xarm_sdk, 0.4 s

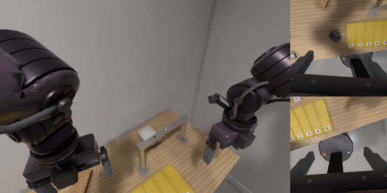R 370 -71 297, 0 0 -100, 0 -100 0, 110. L 425 321 343, 0 0 -100, 0 -100 0, 110. Base. Camera 230 229 671, 78 -30 -55, -38 -92 -4
right.set_servo_cartesian([369.5, -70.8, 297.4, 179.9, 0.1, 0.0])
right.set_gripper_position(850)
left.set_servo_cartesian([425.0, 320.8, 343.5, 179.9, 0.1, 0.0])
left.set_gripper_position(850)
base.move(0.0, 0.0, 0.0)

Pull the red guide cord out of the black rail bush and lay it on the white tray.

right.set_servo_cartesian([368.7, -71.0, 297.9, 180.0, 0.1, 0.0])
left.set_servo_cartesian([424.5, 320.4, 343.8, 179.9, 0.0, 0.0])
base.move(43.9, -31.0, 12.9)
